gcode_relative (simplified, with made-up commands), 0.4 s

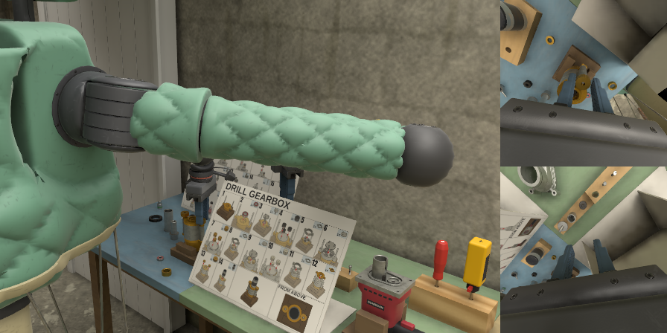R 622 -285 227, -1 0 -100, -61 -80 0, 34. L 519 -62 139, 0 0 -100, -96 -27 0, 27. Base. Camera -545 -955 762, 78 53 -32, 57 -82 1

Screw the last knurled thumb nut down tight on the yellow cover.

T1 G91 G1 X-0.2 Y0.4 Z0.2
T2 G91 G1 X0.0 Y0.5 Z0.5 A0.2 B0.0 C31.9 S30.1
